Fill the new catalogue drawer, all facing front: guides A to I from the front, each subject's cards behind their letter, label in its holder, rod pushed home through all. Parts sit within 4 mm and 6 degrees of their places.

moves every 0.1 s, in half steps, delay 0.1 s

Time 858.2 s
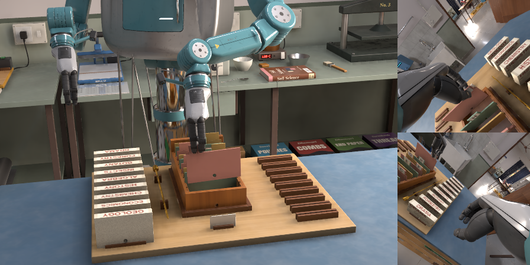C522 R414617616500600500517500402025t515527625i521566625m504567625e397591706 L497633561501600499490502599000t516459624i520446625m504447624e550573632

L499508502
L500508500
hold
hold
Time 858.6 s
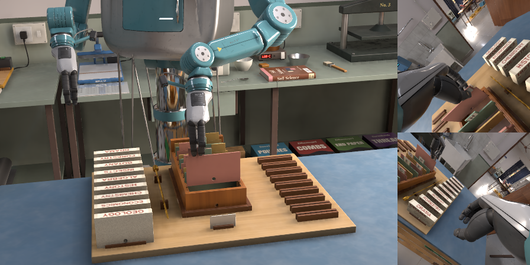C522 R414617616500600500517500402025t515527625i521566625m504567625e397591706 L497634562499600498491502600000t516459624i520446625m504447624e551574633

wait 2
L500502500
L500504500
L500508500
L500510500
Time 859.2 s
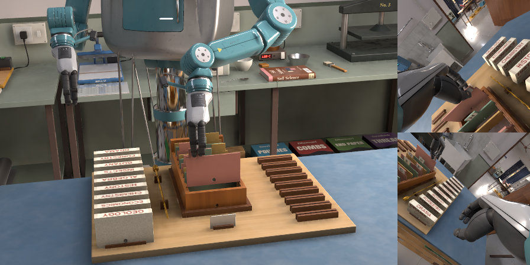C522 R414617616500600500517500402025t515527625i521566625m504567625e397591706 L497635562499600498491502600000t516459624i520446625m504447624e551574633

L500508500
hold
hold
hold
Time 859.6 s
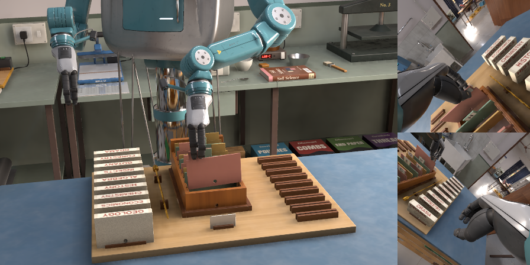C522 R414617616500600500517500402025t515527625i521566625m504567625e397591706 L497636562499600498491502600000t516459624i520446625m504447624e551575634

L500488500
L500478500
L501480498498500503500e514490495
L502488501495500506500
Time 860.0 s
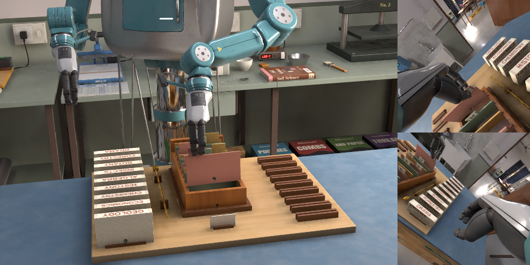C522 R414617616500600500517500402025t515527625i521566625m504567625e397591706 L497633562499600497491502600000t516459624i520446625m504447624e551574633

L502498501
L500506500
L500510500
L500508500
